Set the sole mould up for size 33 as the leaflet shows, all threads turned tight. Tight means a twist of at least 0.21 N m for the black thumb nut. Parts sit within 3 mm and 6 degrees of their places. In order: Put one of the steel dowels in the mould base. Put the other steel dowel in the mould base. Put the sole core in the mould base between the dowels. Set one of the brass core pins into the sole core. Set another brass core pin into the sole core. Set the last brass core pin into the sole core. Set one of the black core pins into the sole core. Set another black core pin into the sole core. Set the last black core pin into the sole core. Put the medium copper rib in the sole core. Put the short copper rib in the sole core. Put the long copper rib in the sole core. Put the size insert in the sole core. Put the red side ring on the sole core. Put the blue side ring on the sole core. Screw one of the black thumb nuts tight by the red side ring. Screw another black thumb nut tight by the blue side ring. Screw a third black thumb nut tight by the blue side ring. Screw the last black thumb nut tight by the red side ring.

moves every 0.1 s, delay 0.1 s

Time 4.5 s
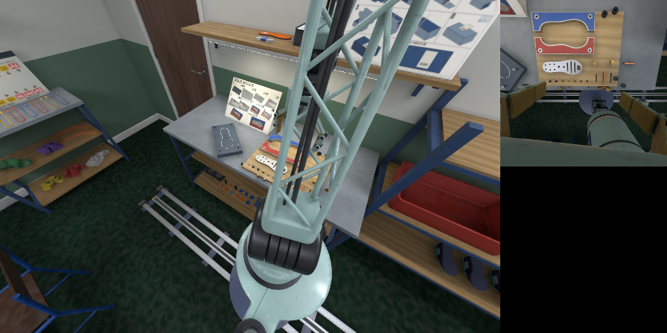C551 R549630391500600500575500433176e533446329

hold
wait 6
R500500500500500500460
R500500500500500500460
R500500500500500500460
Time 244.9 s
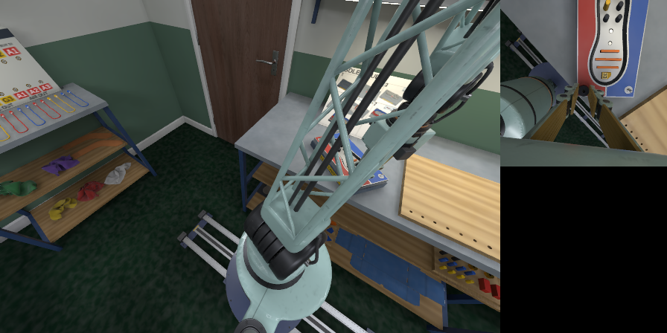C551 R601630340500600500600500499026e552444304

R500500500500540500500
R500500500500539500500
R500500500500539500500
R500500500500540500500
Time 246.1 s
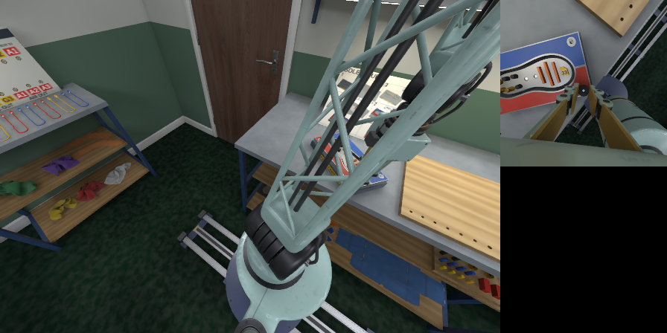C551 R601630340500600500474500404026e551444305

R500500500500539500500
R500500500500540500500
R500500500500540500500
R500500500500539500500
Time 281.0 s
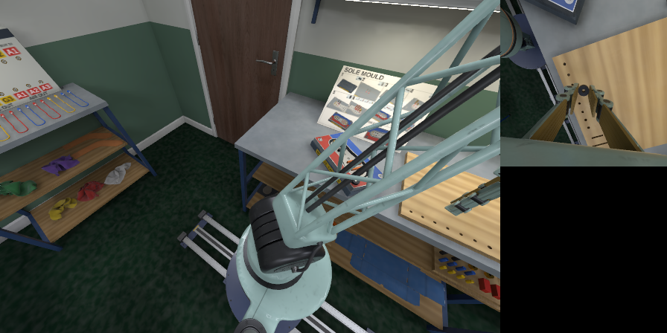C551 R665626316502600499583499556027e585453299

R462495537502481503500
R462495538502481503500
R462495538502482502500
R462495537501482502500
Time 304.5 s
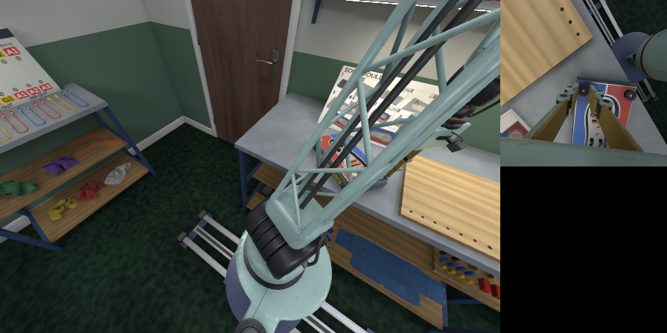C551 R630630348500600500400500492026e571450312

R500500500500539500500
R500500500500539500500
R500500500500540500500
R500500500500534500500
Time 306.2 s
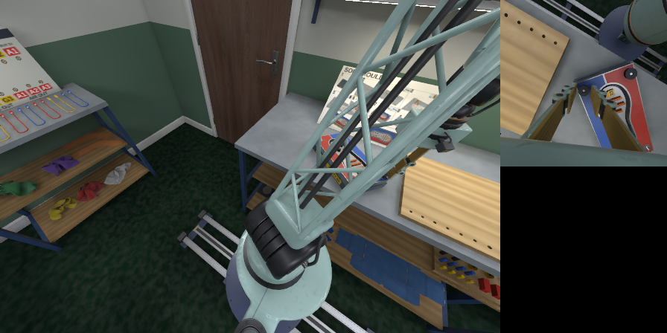C551 R631630349500600500400500507038e571450312

R500500500500460500500
R500500500500460500500
R500500500500460500500
R500500500500459500500
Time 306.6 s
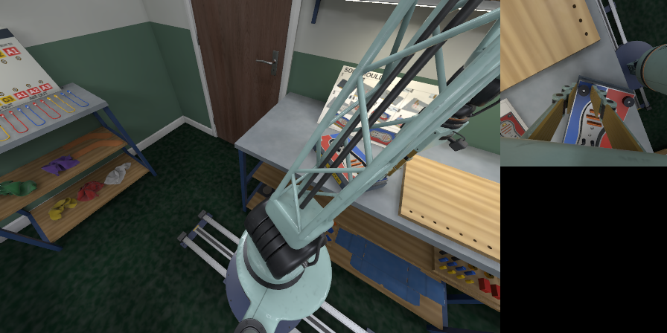C551 R631630349500600500414500448038e571450312

R500500500499459500500
R500500500499460500500
R500500500500460500500
R500500499500460500500
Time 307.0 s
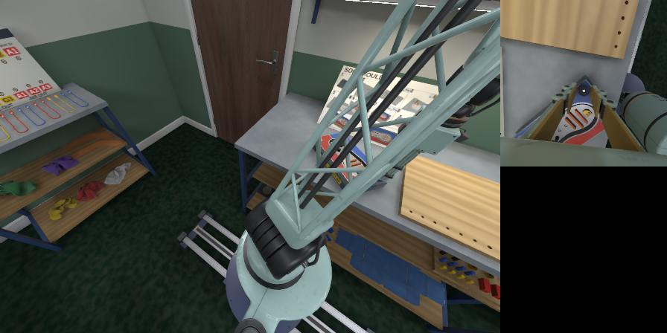C551 R630630349500600500461500408038e571450312

R500500500500460500500
R500500500500460500500
R500500500500460500500
R500500500500460500500
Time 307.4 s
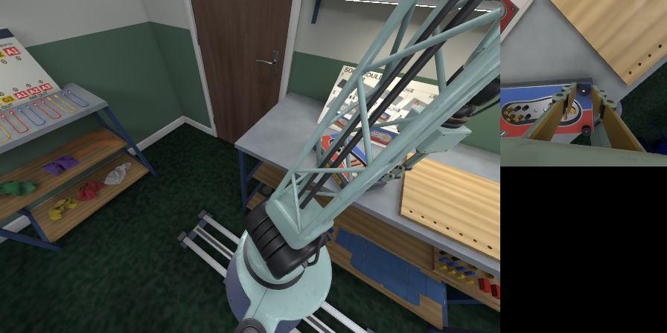C551 R630630348500600500521500402038e571450312

R500500500500460500500
R500500500500460500500
R500500500500459500500
R500500500500459500500
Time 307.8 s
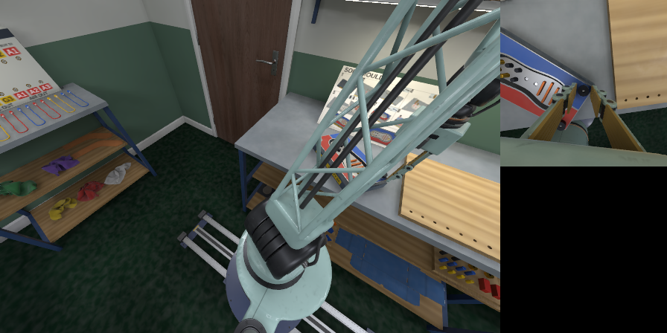C551 R631630348500600500574500433038e571450312

R500500500500460500500
R500500500500460500500
R500500500500460500500
R500500500500460500500
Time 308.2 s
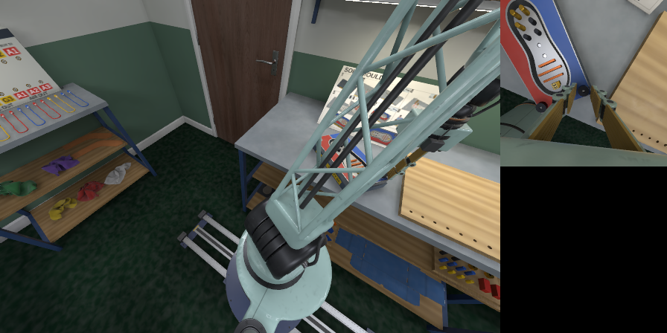C551 R630630348500600500599500489038e571450312

R500500500500460500500
R500500500500460500500
R500500500500460500500
R500500500500459500500
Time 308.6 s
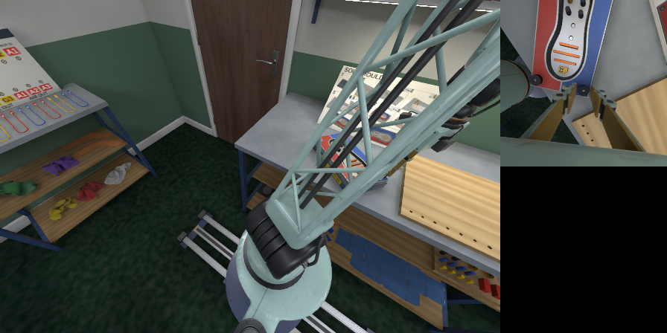C551 R630630348500600500587500549038e571450312

R500500500500459500500
R500500500500460500500
R500500500500460500500
R500500500500460500500
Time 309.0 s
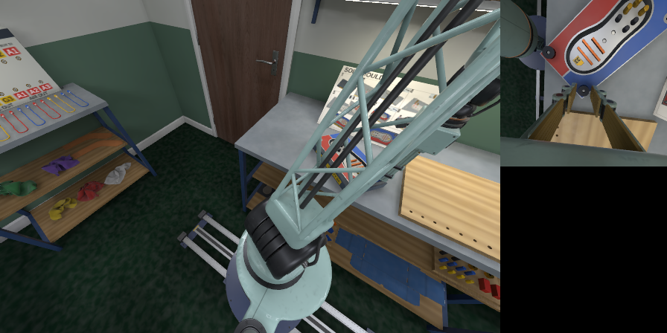C551 R630630348500600500542500591038e571450312

R500500500500460500500
R500500500500460500500
R501500500500466500500
R501500500501482500500
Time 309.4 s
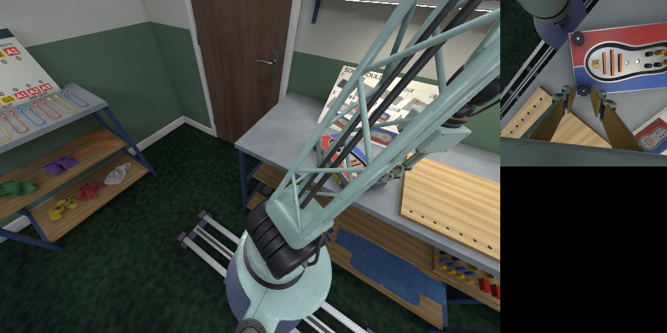C551 R630630348500600500483500599038e571450313

R500500500
R499500500500500500500
hold
R500500500
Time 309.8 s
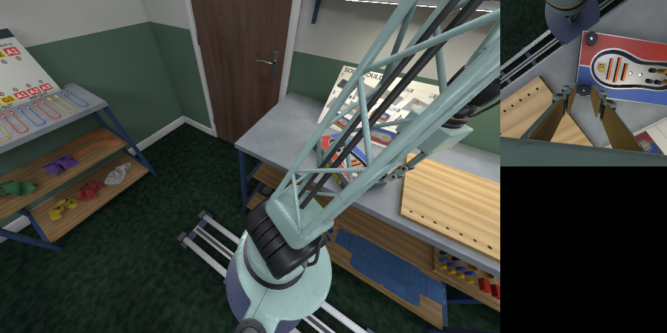C551 R630630348500600500473500596038e571450312

R500500500500503500462
R500500500500508500500
R500500500500513500500
R500500500500520500500
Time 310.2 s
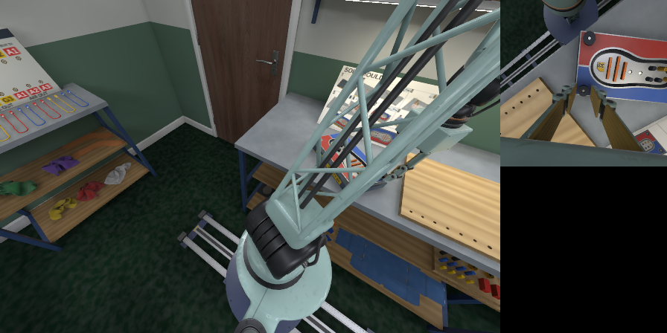C551 R630630348500600500481500598028e571450312

R500500500500527500500
R500500500500533500500
R500500500500538500500
R500500500500540500500
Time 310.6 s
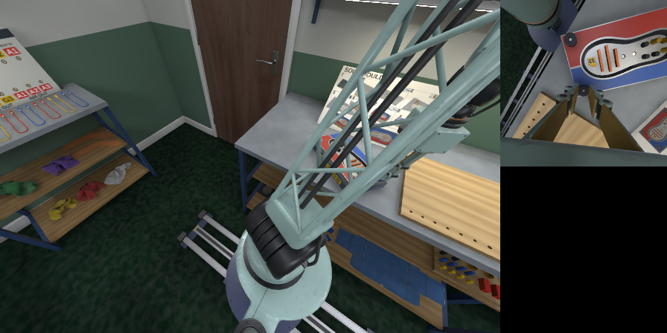C551 R631630348500600500525500597026e571450312

R500500500500540500500
R500500500500540500500
R500500500500540500500
R500500500500539500500
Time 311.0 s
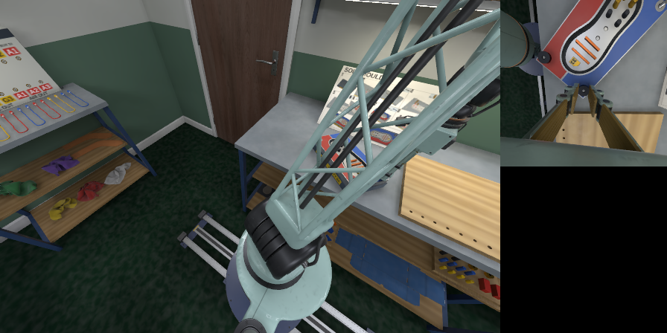C551 R631630348500600500577500564026e571450312

R500500500500539500500
R500500500500540500500
R500500500500540500500
R500500500500540500500
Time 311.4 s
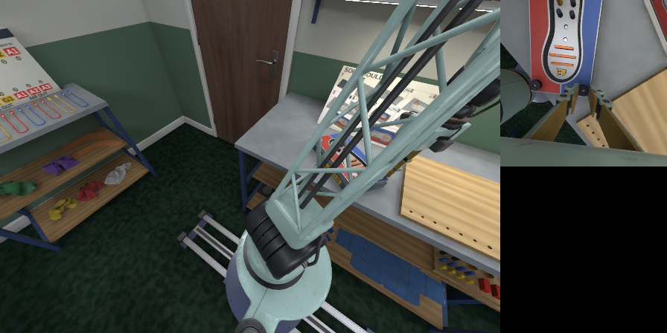C551 R630630348500600500600500509026e571450312

R500500500500539500500
R500500500500539500500
R501500500500540500500
R501500500500540500500
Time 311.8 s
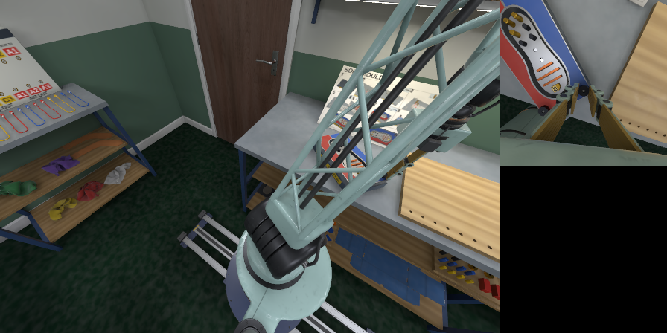C551 R630630348500600500587500450026e571450312

R501500500500540500500
R501500500500540500500
R501500500500539500500
R501500500500539500500
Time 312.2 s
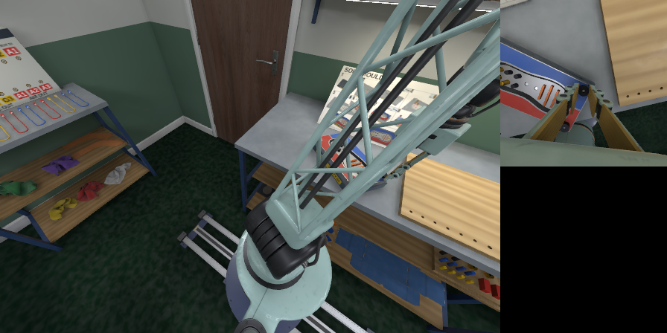C551 R630630348500600500542500409026e571450312

R501500500500540500500
R501500500500540500500
R501500500500539500500
R501500500500540500500
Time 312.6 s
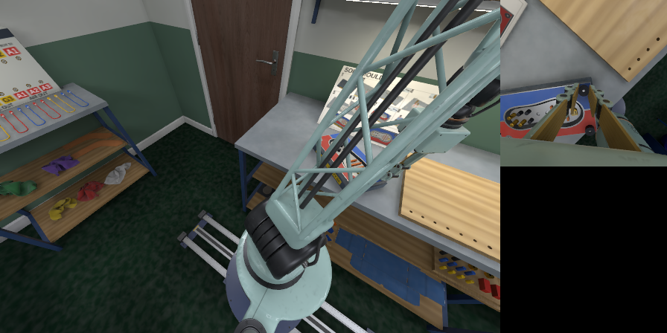C551 R630630348500600500483500401026e571450312

R501500500500540500500
R501500500500540500500
R501500500500539500500
R501500500500539500500
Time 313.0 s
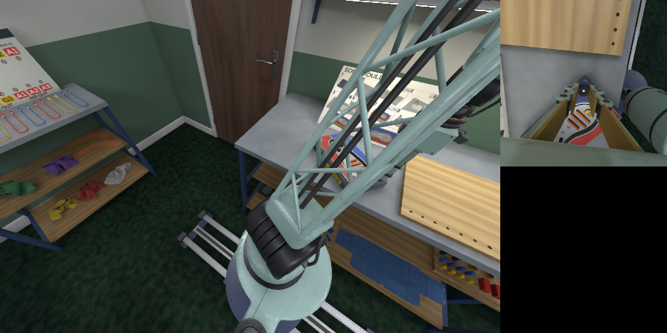C551 R630630348500600500429500429026e571450312

R501500500500540500500
R501500500500540500500
R501500500500540500500
R501500500500539500500
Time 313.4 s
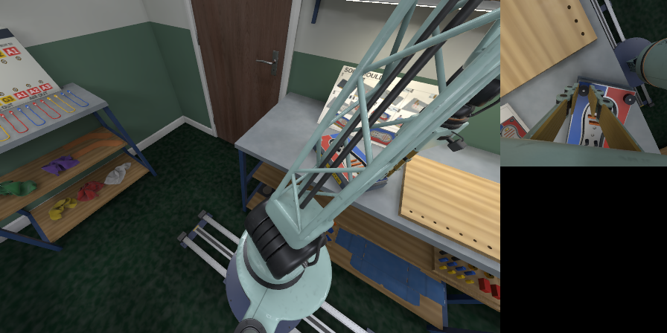C551 R630630349500600500401500483026e571450313

R500500500500539500500
R500500500500540500500
R500500500500540500500
R500500500500540500500
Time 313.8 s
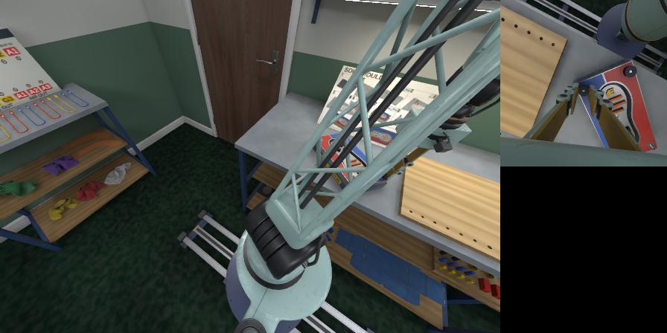C551 R630630349500600500409500542026e571450313

R500500500500529500500
R500500500500513500500
hold
hold
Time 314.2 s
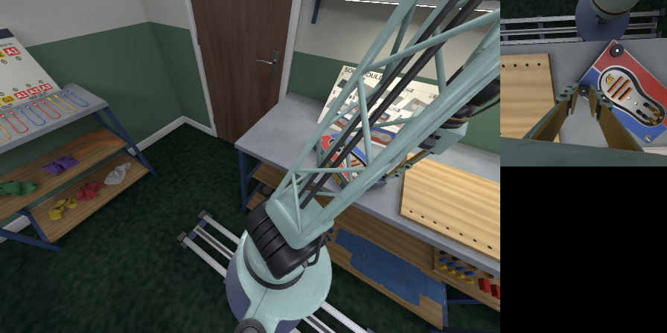C551 R630630349500600500429500570026e571450313

R500500500500498500512
R500500500500495500500
R500500500500488500500
R500500500500481500500
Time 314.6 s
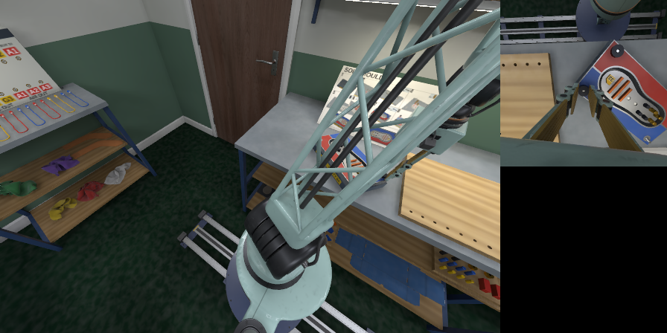C551 R631630348500600500425500566030e571450313

R500500500500472500500
R500500500500464500500
R500500500500460500500
R500500500500460500500
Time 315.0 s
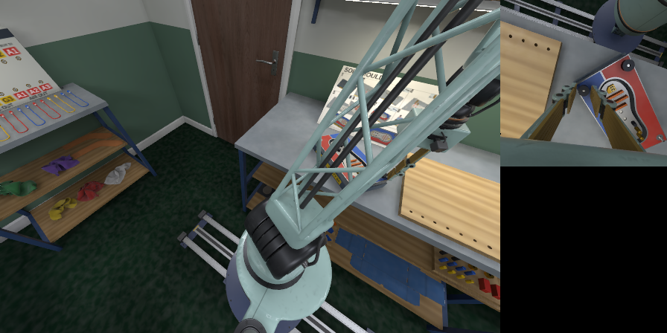C551 R631630349500600500403500525038e571450313

R500500500500460500500
R500500500500460500500
R500500500500460500500
R500500500500461500500
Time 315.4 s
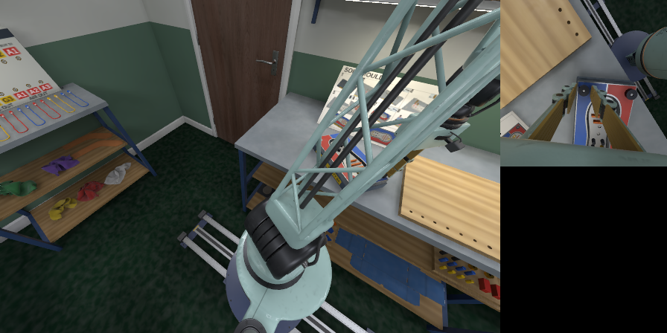C551 R631630349500600500407500465038e571450313

R500500500500461500500
R500500500500460500500
R500500499500460500500
R500500499500460500500
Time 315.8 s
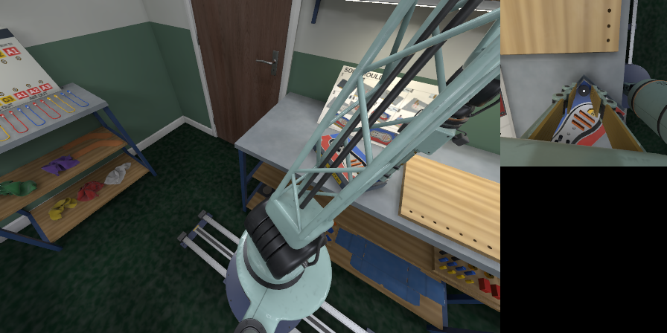C551 R631630349500600500444500417038e571450312

R500500500500461500500
R500500501500460500500
R500500500500460500500
R500500500500460500500
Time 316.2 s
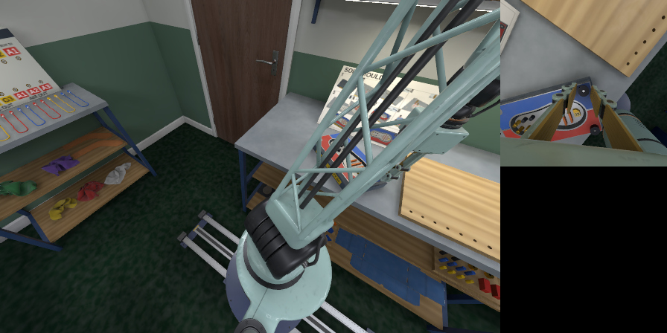C551 R631630348500600500502500400038e571450312

R500500500500461500500
R500500500499461500500
R500500500499460500500
R500500500500460500500
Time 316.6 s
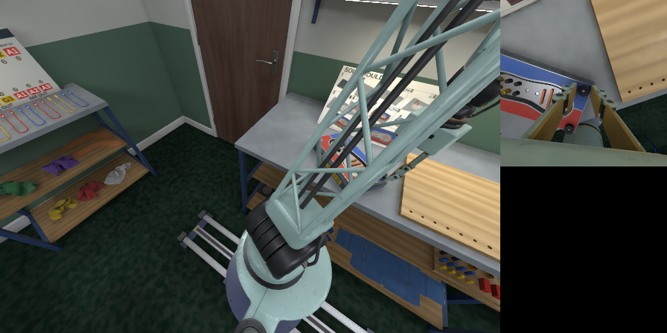C551 R631630348500600500559500419038e571450313

R500500500500460500500
R500500500500460500500
R500500500500461500500
R500500500500461500500
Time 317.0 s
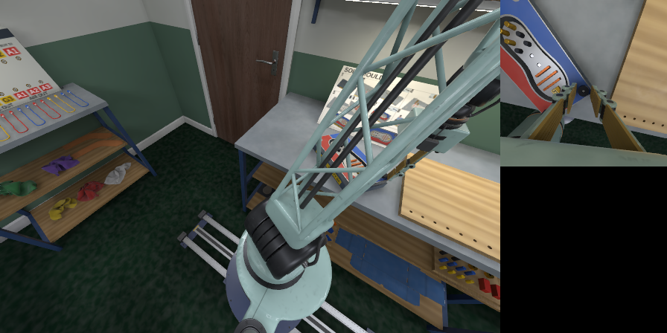C551 R631630348500600500595500468038e571450313

R500500500500460500500
R500500500500460500500
R500500500500460500500
R500500500500460500500
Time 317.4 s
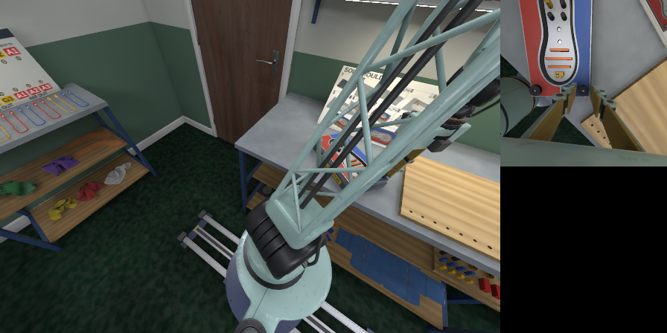C551 R631630348500600500596500528038e571450313

R500500500500460500500
R500500500500461500500
R500500500500461500500
R500500500500460500500
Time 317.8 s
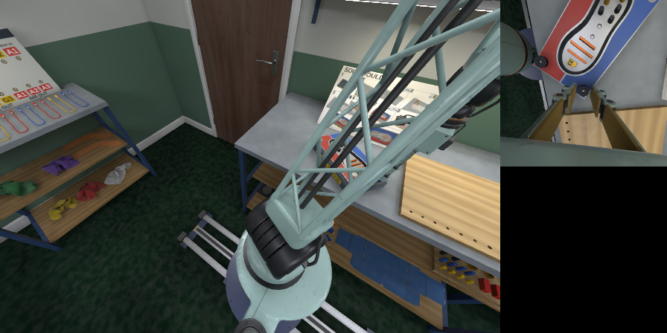C551 R631630348500600500562500578038e571450313

R500500500500460500500
R500500500500468500500
R500500500500484500500
hold
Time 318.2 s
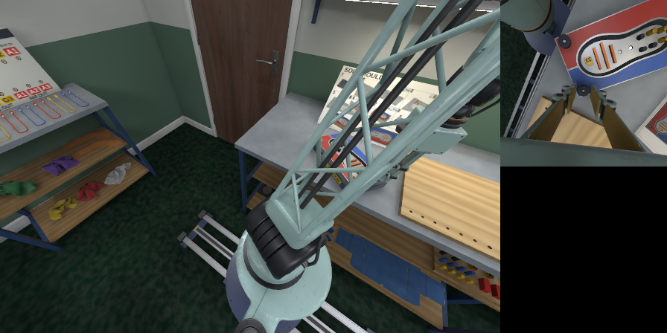C551 R631630349500600500515500599038e571450313

hold
R500500500500506500462
R500500500500512500500
R500500500500519500500
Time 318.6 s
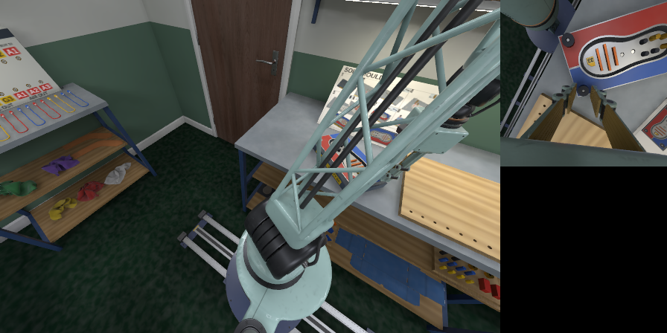C551 R631630349500600500520500598038e571450313

R500500500500525500500
R500500500500532500500
R500500500500538500500
R500500500500541500500
